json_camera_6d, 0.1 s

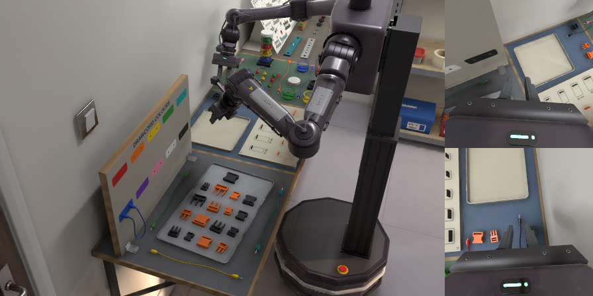R 0 -286 2267, -17 97 19, -93 -23 30, 24. L -23 -108 1889, -36 40 84, 75 -41 51, 24. Base. Camera 1276, 0 -78 -63
{"right": {"position": [0.000, -0.286, 2.267], "rotation": [-0.332, 0.128, -0.934, -0.927, -0.227, 0.298], "gripper": 0.024}, "left": {"position": [-0.023, -0.108, 1.889], "rotation": [-0.556, -0.816, 0.157, 0.751, -0.413, 0.514], "gripper": 0.024}, "base": [0.000, 0.000, 0.000]}

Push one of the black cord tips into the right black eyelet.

{"right": {"position": [-0.004, -0.276, 2.274], "rotation": [-0.315, 0.138, -0.939, -0.933, -0.226, 0.280], "gripper": 0.024}, "left": {"position": [-0.022, -0.108, 1.889], "rotation": [-0.556, -0.817, 0.156, 0.752, -0.413, 0.514], "gripper": 0.024}, "base": [0.000, 0.000, 0.000]}
